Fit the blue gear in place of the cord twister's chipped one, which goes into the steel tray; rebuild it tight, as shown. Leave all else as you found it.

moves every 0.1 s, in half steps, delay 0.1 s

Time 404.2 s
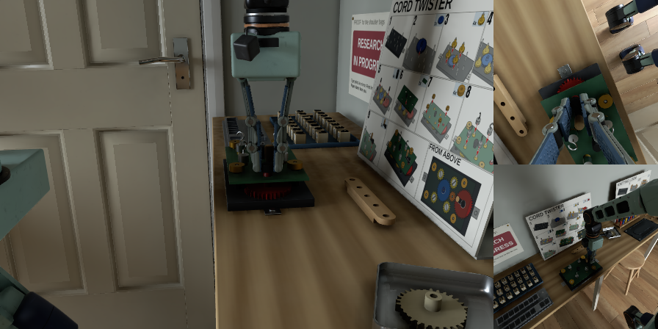C518 R504550412500600500400500510018e429434410

R500530500
R500526500
R500514500
R500502500
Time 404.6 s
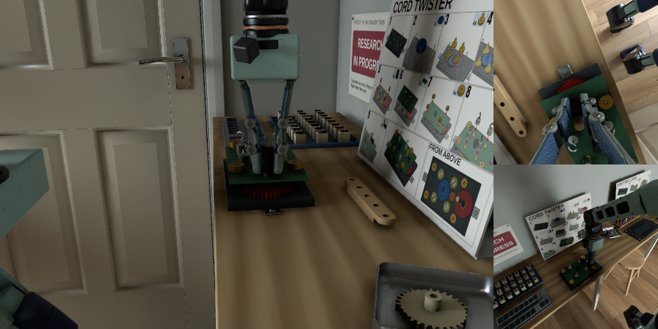C518 R504550412500600500400500510018e430434410

R500500500
hold
hold
R500500500500500500512
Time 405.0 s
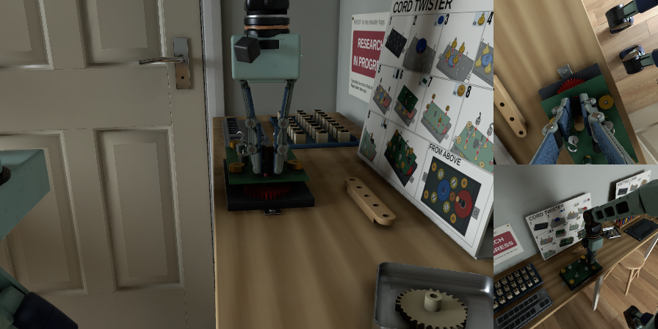C518 R504550412500600500400500510018e429434410

hold
hold
hold
R500488500
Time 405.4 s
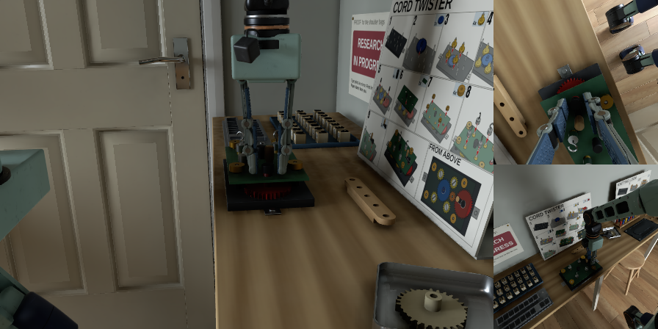C518 R504550412500600500400500510030e429434410

R500466500
R498446504
R495438511
R488436525500500500540
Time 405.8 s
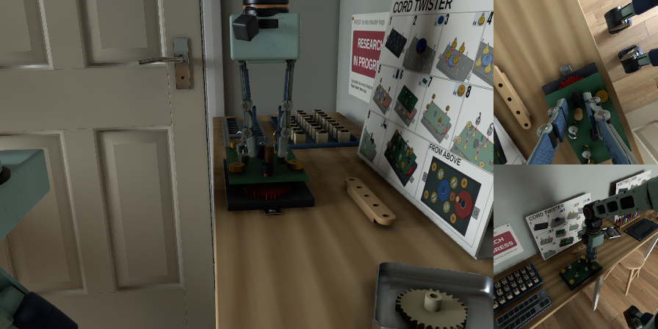C518 R503540413500600500401500510030e424431409

R478436542500500500540
R473436553500500502540
R470436557500500502540
R475444551500500502540
